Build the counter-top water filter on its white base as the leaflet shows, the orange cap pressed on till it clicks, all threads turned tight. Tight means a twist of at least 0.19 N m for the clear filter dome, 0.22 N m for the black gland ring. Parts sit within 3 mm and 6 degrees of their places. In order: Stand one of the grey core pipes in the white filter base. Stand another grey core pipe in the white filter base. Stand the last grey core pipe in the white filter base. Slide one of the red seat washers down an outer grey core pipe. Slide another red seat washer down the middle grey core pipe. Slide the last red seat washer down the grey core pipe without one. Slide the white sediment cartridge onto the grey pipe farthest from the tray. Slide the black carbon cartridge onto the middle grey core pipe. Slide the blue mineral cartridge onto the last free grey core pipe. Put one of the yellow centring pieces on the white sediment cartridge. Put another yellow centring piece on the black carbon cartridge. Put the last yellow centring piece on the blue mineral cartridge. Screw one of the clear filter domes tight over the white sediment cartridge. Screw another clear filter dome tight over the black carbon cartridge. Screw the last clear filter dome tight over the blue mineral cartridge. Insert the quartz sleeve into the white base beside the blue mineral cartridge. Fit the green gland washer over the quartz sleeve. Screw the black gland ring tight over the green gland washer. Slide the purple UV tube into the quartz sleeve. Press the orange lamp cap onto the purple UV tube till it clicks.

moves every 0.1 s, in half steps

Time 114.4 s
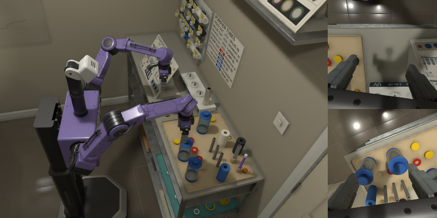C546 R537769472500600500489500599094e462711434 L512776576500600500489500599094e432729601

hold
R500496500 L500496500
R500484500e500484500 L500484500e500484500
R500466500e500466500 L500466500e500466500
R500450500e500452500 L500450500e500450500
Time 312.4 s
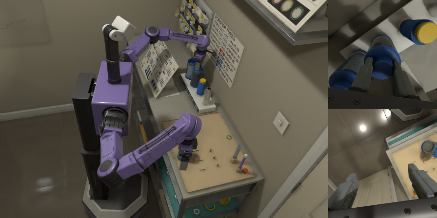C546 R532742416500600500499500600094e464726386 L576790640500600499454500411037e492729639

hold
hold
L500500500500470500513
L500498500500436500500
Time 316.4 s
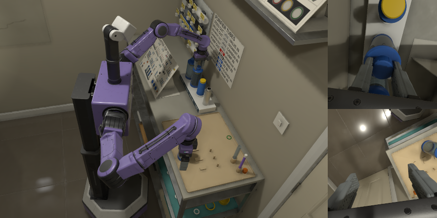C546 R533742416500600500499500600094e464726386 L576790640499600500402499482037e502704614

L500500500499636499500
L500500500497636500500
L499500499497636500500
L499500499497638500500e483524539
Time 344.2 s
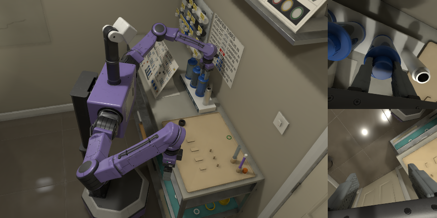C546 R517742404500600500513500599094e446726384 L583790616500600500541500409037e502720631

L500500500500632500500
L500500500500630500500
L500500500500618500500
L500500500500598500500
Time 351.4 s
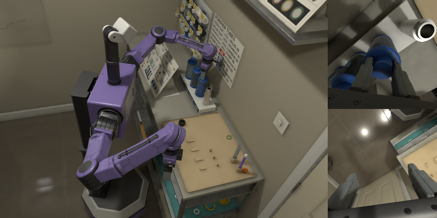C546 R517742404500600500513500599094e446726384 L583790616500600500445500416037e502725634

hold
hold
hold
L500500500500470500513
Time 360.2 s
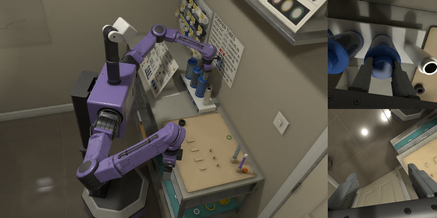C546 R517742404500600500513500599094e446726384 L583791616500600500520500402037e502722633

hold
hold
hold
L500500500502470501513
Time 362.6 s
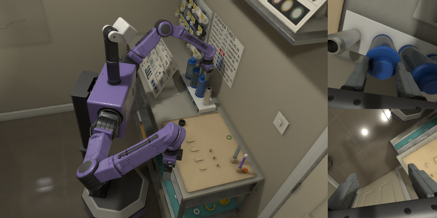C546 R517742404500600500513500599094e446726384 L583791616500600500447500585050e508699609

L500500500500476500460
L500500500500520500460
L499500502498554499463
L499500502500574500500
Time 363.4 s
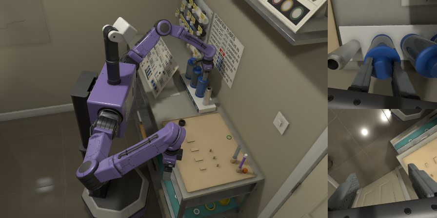C546 R517742404500600500513500599094e446726384 L583791616500600500490500599037e507702615

hold
hold
hold
hold
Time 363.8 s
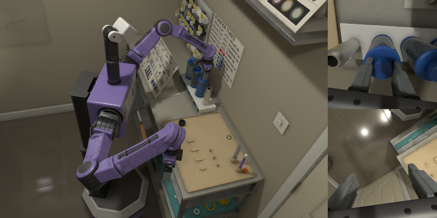C546 R517742404500600500513500599094e446726384 L583791616500600500482500598037e507701613

L500500500500498500519
hold
hold
hold
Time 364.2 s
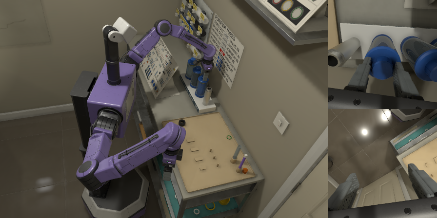C546 R517742404500600500513500599094e446726384 L583791616500600500482500598056e507701613

hold
hold
L500498500
L500480500
L500454500
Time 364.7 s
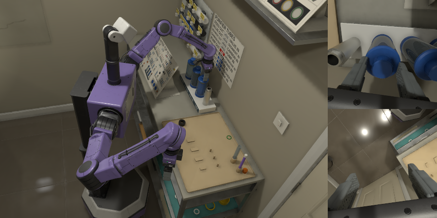C546 R518742404500600500513500599094e446726384 L583789616500600500481500598056e507700613

L506438499500492500500
L512436496500484500497
L522458493500474500500
L527484492500468500500
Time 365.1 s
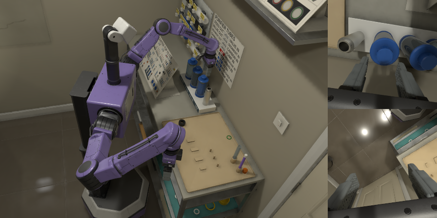C546 R517742404500600500513500599094e446726384 L585780615500600500473500596053e506697610

L522502493502474501500
L512504496
hold
hold
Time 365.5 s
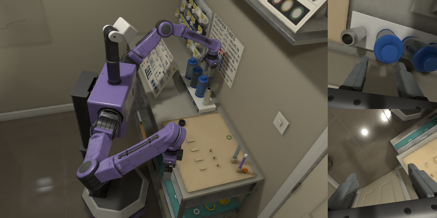C546 R518742404500600500513500599094e446726384 L588780614499600501462499593053e509698607

hold
L500500500
B500500498
B500500491
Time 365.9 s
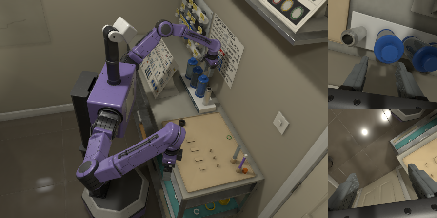C546 R517742404500600500513500599094e446726384 L588780614500600501463499593053e509698607

B500500479
L499500497 B500500466
R496500495 B500500454
L500498496 B500500444
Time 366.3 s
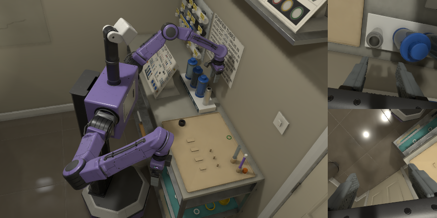C546 R504742396500600500524500597094e434726383 L598780597500600501473499596053e517698600

L500498496 B500500435
R498500499 B500500429
B500500424
L500500500 B500500422
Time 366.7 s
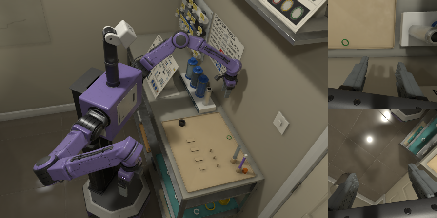C546 R477742384500600500544500590094e406726387 L611780560500600501494499600053e532698582

B500500421
R498500500 B500500423
B500500426
B500500432
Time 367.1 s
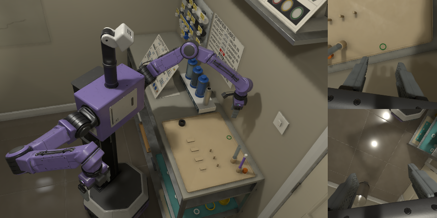C546 R446742378500600500563500578094e377726397 L616780520500600501516499599053e544698558

B500500439
B500500449
R502498502 L500500502 B500500460
B500500472
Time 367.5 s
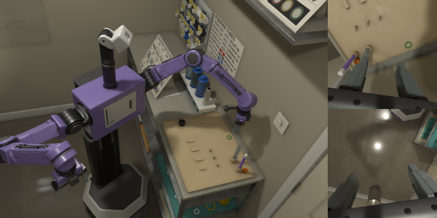C546 R426742378500600500573500568094e359726408 L615780495500600501530499595053e549698541

R504500502 L502500504 B500500484
R506500501 L503500506
R504500502
hold
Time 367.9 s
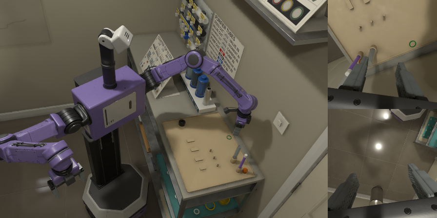C546 R424742379500600500574500567094e356726410 L614780492500600501532499595053e550698538

hold
hold
hold
L505510491500486500500
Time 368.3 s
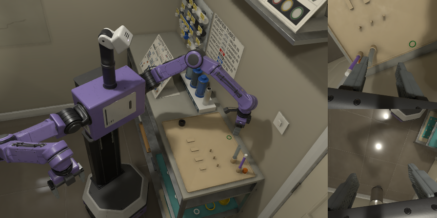C546 R424742378500600500574500567094e356726410 L614780492500600501531499595053e550698538

L514522482500470500492
L525538467500450500500
L530548459500438500500
L531556454498432500500
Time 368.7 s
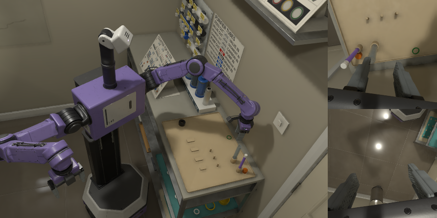C546 R424742378500600500574500567094e356726410 L619787486499600501500499600045e552703530

L530558457498436498500
L523554467498452498500
L514548480500470498500
L505530491
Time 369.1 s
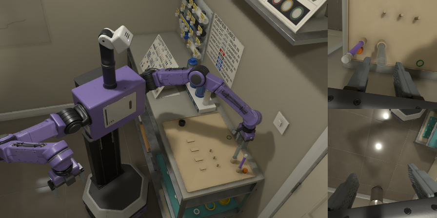C546 R424742378500600500574500567094e356726410 L622797481500600501472499596045e555712521

L502514498
hold
L500500502498500500500
hold
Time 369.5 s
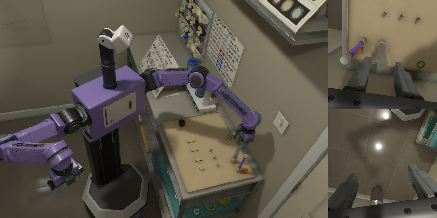C546 R424742378500600500574500567094e356726410 L623798481500600500471500596045e555713521

L500500500
L500502500
L500510500
L500522500
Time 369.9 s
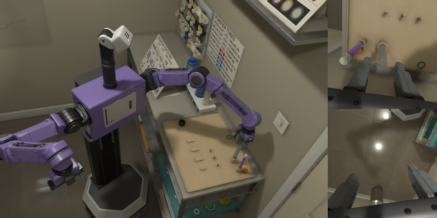C546 R424742378500600500574500567094e356726410 L623799481500600500471500596045e555713521

L500528500
L502526502
L502516502
hold
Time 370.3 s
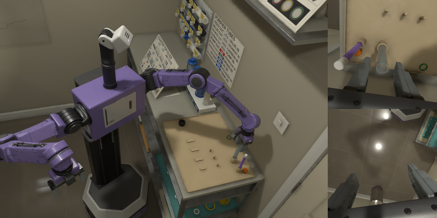C546 R424742378500600500574500567094e356726410 L623803481500600500471500596045e556716520

hold
L498500500500500500460
L498500500500500500460
L500500500500500500460
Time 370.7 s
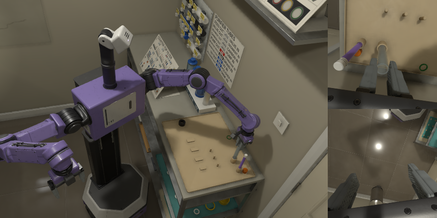C546 R424742378500600500574500567094e356726410 L623803481500600500472500596022e556716520

L500500500500500500490
L500500500500500500490
L500500500500500500490
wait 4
L500478500
L500454500
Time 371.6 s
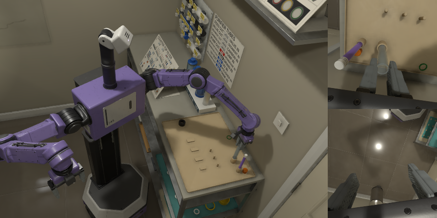C546 R424742378500600500574500567094e356726410 L623801481500600500471500596022e556715520

L500428500
L496410502500502500500
L489392509500508500500
L482380518500516500500
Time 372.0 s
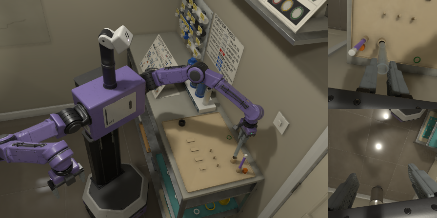C546 R424742378500600500574500567094e356726410 L622784482500600500474501597022e553708523

L471374531502528500500e469430552
L462372542502536500500e464430562
L457382547500540502500
L456394545500538502500
